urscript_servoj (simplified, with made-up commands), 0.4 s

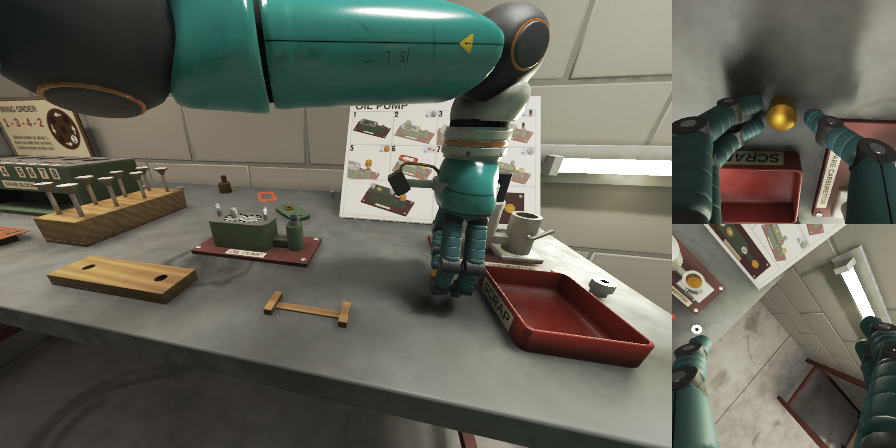R joints 61 97 -11 118 -99 96 -92, 474 -409 1134, 53 -20 -82, 52 -70 50, 126, tips 0 -75 146, 12 74 147, -12 74 147. L joints 96 6 -67 68 -108 93 66, 444 -146 846, 1 1 -100, 97 -22 1, 36, tips 0 27 146, 12 -26 147, -12 -26 147. Torso joints 445. Base. Camera 197 -1 1021, 92 -1 -39, -2 -100 0
right: servoj([1.0569, 1.6897, -0.1877, 2.0628, -1.7211, 1.6808, -1.6045])
right: rq_move(0)
right: set_thumb([0.000, -0.075, 0.146])
right: set_index([0.012, 0.074, 0.147])
right: set_middle([-0.012, 0.074, 0.147])
left: servoj([1.6698, 0.1022, -1.1643, 1.1846, -1.8812, 1.6273, 1.1571])
left: rq_move(183)
left: set_thumb([0.000, 0.027, 0.146])
left: set_index([0.012, -0.026, 0.147])
left: set_middle([-0.012, -0.026, 0.147])
set_torso([0.445])
set_base([0.000, 0.000, 0.0000])

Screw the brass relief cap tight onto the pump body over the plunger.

left: servoj([1.6683, 0.1016, -1.1652, 1.1841, -1.8820, 1.6262, 1.1572])
left: rq_move(205)
left: set_thumb([0.000, 0.021, 0.146])
left: set_index([0.012, -0.021, 0.147])
left: set_middle([-0.012, -0.021, 0.147])
